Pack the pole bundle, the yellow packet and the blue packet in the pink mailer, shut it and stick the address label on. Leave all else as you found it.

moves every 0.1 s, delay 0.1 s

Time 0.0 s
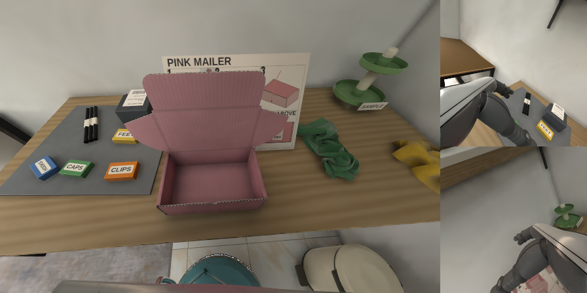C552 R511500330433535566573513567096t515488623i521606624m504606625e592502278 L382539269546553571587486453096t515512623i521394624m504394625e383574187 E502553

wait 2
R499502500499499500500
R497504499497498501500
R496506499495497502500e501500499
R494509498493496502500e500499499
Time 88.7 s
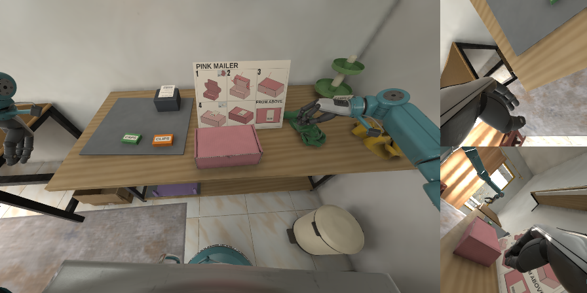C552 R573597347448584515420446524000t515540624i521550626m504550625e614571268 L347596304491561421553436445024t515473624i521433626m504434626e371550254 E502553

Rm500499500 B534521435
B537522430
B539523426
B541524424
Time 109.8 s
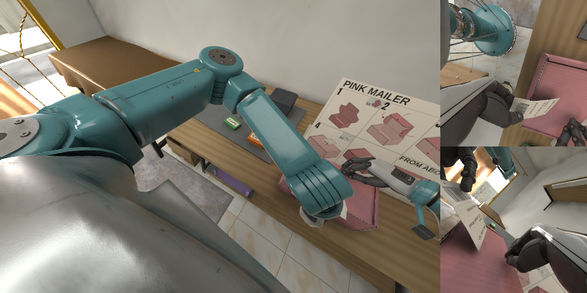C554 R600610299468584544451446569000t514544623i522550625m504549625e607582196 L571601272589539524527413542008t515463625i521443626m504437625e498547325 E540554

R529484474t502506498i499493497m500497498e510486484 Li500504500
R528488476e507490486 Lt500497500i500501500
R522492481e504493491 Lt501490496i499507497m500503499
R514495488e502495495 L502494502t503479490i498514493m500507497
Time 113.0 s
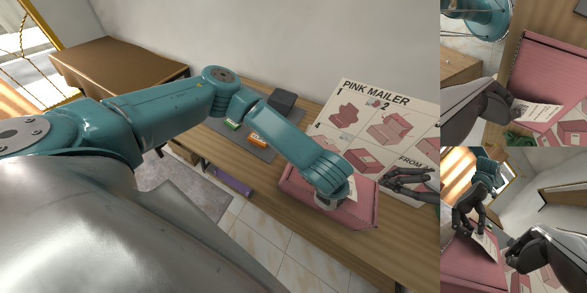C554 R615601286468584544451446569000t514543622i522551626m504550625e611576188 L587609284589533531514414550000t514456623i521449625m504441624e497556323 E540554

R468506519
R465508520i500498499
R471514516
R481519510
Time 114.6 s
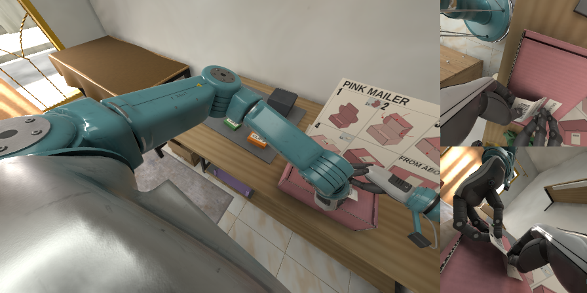C554 R597614297469584545451445568000t512546621i519550625m504549625e606584193 L588609284589533531514414550000t516457623i525450625m504441624e498556323 E540554

L499499500t500502500i500498500m500498500
L495499494t500502500i500498500m500497500
L490499489t500507500i500493500m500495500
L485498484t500508501i498492499m500496501
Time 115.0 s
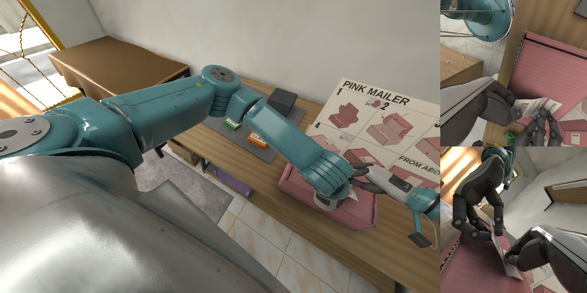C554 R597613296468584545452445568000t513546622i522550625m504550626e606584193 L587608283589533531514414549002t515459624i523444626m504438624e497555324 E540554

Rt502499500i499495498m501499498 L483496482i497494499m500498501
Rt502500500i499493497m501497498 L479493481t500504501i497497499m500501501
Rt502500500i499496498m501498498 L475489481i499500500
Rt503501500i499495498 L475487486t500502500
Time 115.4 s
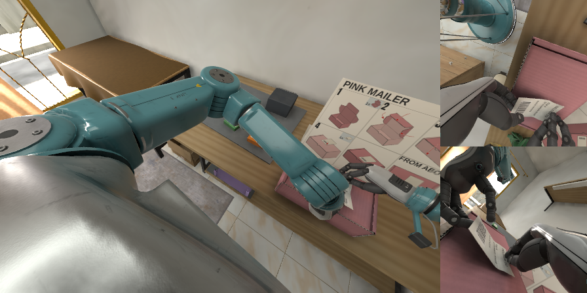C554 R597613296468584545452445568000t513546622i522550625m504551626e606584193 L580606276589533531514414549016t515467624i521436625m504435626e497556324 E540554

Rt503503500m500497498 L478487491i501502500m500502500
Rt503504499i499494497m500496498 L487491495
Rt503504499 Li500501500
Rt503505499i499493497
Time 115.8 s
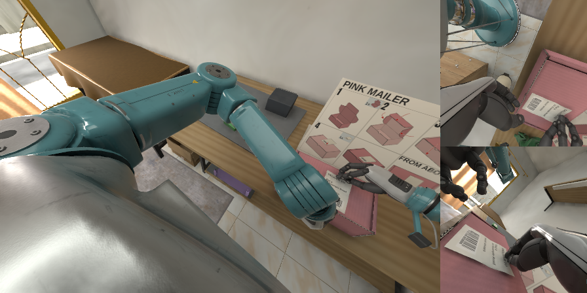C554 R597613296468584545452445568000t513547622i522549625m504551626e607584193 L571601272589533531514414550016t515469624i521437625m504437625e495555326 E540554

Rt502498501i499497499m500498499
Rt502496501i500499499
Rt501495501i500499500m500499499
Rt501497500i500498499m500498499
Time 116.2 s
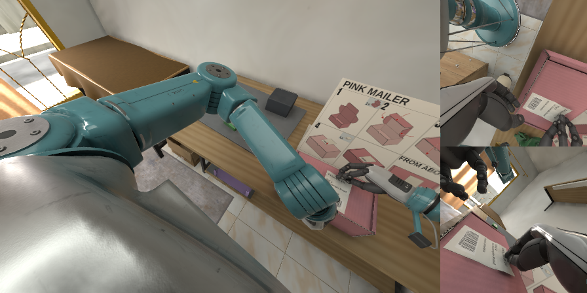C554 R597613296468584545452445568000t513547622i522550626m504551626e606584193 L571601272589533531514414550016t515469624i521438625m504437625e495555325 E540554

R499504498t502509496i499490496m500494497
R497504496t502509495
R496504493t502503498i499493497m500494498
R495504492t502498500i499498499m501496499
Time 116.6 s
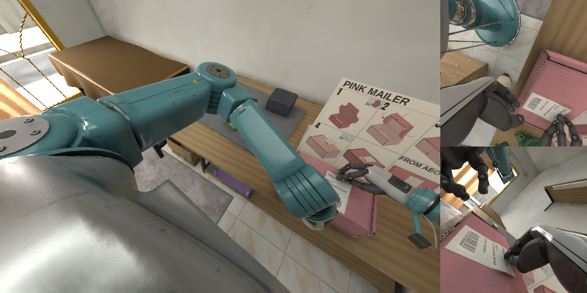C554 R597614296469584545451445568000t513547621i523546624m503551625e606584192 L571601272589533531515414550016t515469624i521438625m504437625e495554325 E540554

R494504492t502499501
R494504492
R495504492i499498499
R495504492499499500500t503501501m501496498
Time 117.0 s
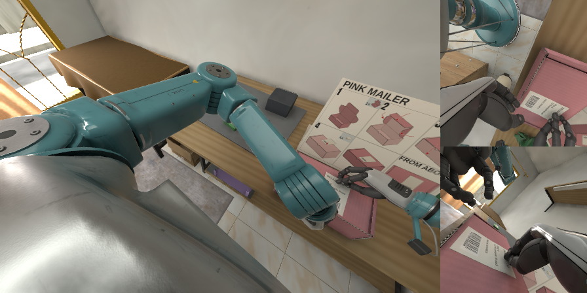C554 R595614293469584545452445568000t513545621i523545624m503551626e606584188 L571601272589533531515414550016t515469624i521438625m504437625e495554325 E540554

R495504494t503502500i498497499m501495498
Rt503501501m501496498
hold
hold
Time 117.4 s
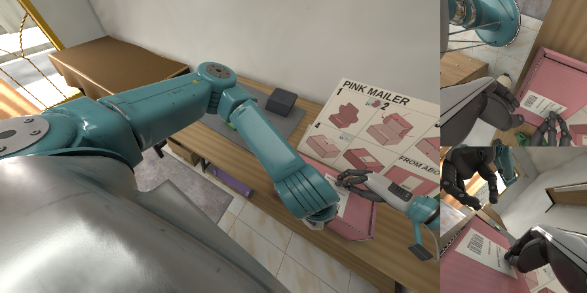C554 R593613291469584545451445568000t512546621i522547624m504551626e606584186 L571601272589533531515414550016t515469624i521438625m504437625e495555325 E540554

R499503498 L499499501i500499500
R497496496 L493494505t500506500i500494500m500494500
R493488492 L485488510t500510500i500490500m500491500
R486488483i499499499m500497498 L477481516t500508500i500492500m500492500
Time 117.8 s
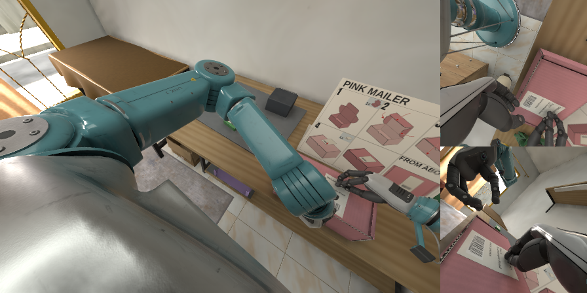C554 R592612290468584544451446568000t512545622i522547625m504551626e606584185 L568599273589533531515414550022t515472625i521434625m504434625e494554326 E540554

R480494474 L472477520
R477498470t504502500i499498499e500491466 L471475521
R479501472t504503500i499497499m501497498e499490469 L471475520
R486507481t504504499 L476479517
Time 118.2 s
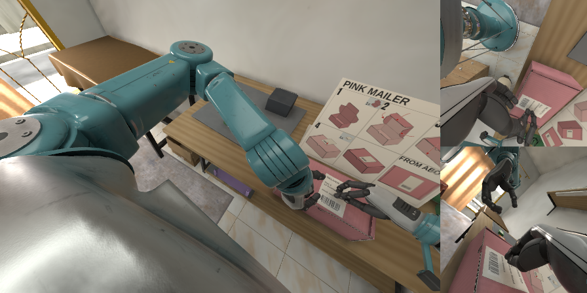C554 R584610279469584544451446569000t512545622i521547625m503551626e607580174 L556589281589533531514414550034t515478624i521428625m504428625e482547334 E540554

R493512490t504503499 L482484513
R497513497t504499500i500499499m500497498 L491492508
R499510500t503497501i501500500m500498499
R500505500 L500500500
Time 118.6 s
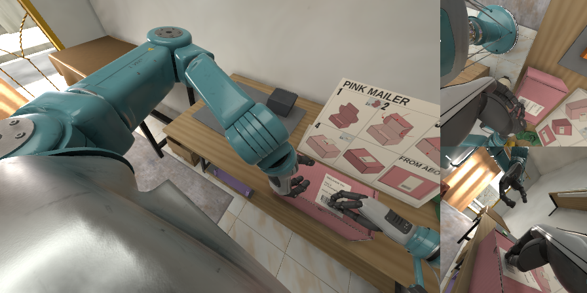C554 R581614275468584544451446568000t512546622i521548625m504551626e606580168 L550584286589533531515414550034t515478624i521428625m504428625e472541338 E540554

R501504500t502497501 L500500500
R502503503t502496501m500498499
R504503505t502499500i500495498m500495498
R505503507i499495498
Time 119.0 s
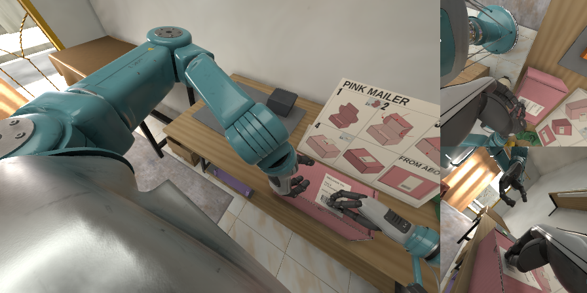C554 R582614276468584544451445568000t513546621i522549625m503552626e606581169 L550584286589533531515414550034t515478624i521428625m504428625e472541338 E540554

R506503507i499495498
R506503506t503500501
R506503507i499497499
R506503507t503501501m501496498
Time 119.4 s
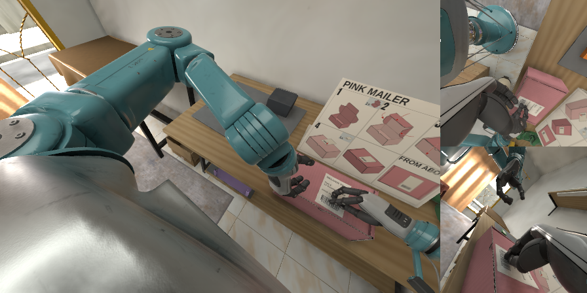C554 R584614278468584544451445568000t512546622i522546624m503551626e606582172 L550584286589533531514414550034t515478624i521428625m504428625e472541338 E540554

R506503507
R506503507i498496498
R506503507i498495498
R506503507
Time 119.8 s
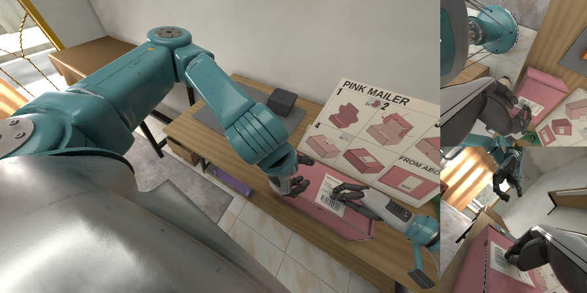C554 R586614281468584544451445568000t513547622i522548625m503551626e606583175 L550584286589533531515414550034t515478624i521428625m504428625e472541338 E540554

R505503506
R503503504
hold
hold
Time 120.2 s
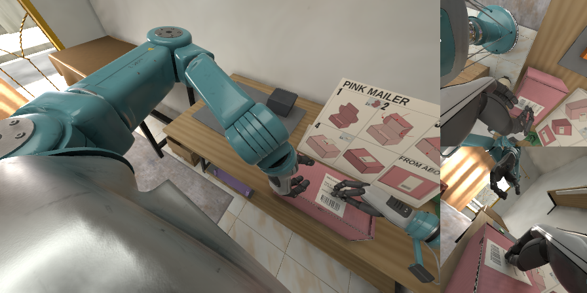C554 R587614283468584544451445568000t512547622i521549625m503551626e606583177 L550584286589533531515414550034t515478624i521428625m504428625e472541338 E540554

R503504504
R505503506
R506503507
R506503507
R506503506
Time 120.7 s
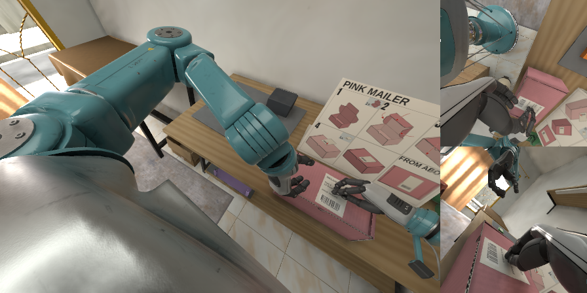C554 R589614284468584544451445568000t512547622i521549625m503551626e606584179 L550584286589533531515414550034t515478624i521428625m504428625e472541338 E540554

R506503506
R506503507
R506503507
R506503507
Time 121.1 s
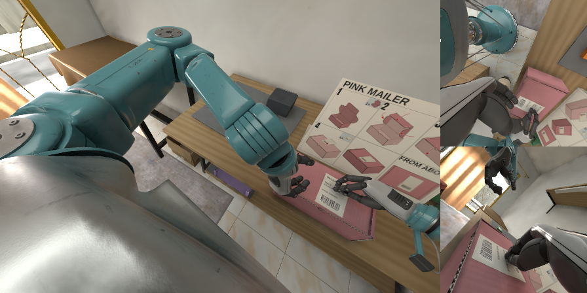C554 R591614287468584544451445568000t512547622i521549625m503551626e606584182 L550584286589533531515414550034t515478624i521428625m504428625e472541338 E540554

R506503507
R506503507
R505503506
hold
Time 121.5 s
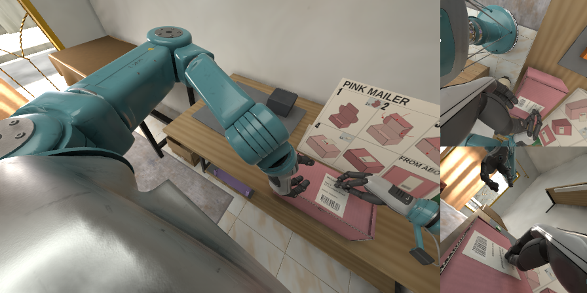C554 R593614290468584544451445568000t512547622i521549625m503551626e606584185 L550584286589533531515414550034t515478624i521428625m504428625e472541338 E540554

R502504502
hold
hold
R498495498e504494495
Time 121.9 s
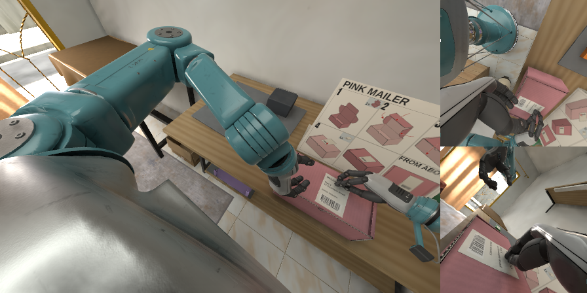C554 R593614290468584544451445568000t512547622i521549625m503551626e606585186 L550584286589533531514414550034t515478624i521428625m504428625e472541338 E540554

R493487495
R481487488t504500500i499499499m501498498
R469494481i500499499m501497498
R464499478t504504499i499496498m501496498
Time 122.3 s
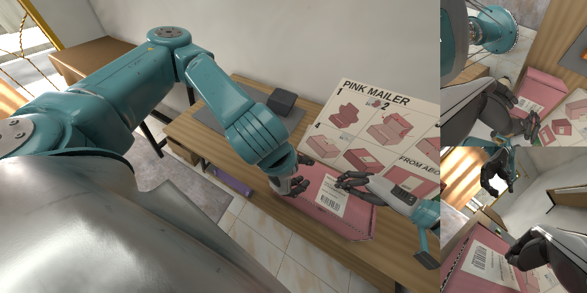C554 R588610286469584544451446568000t512546622i521549625m504551626e607582182 L550584286589533531515414550034t515478624i521428625m504428625e472541338 E540554

R467502480t504505499i499494498
R479508487t504505498i499494497m500495497
R490513494t504506498i499493497m500494497
R497513498t503499501i500498499m500497498
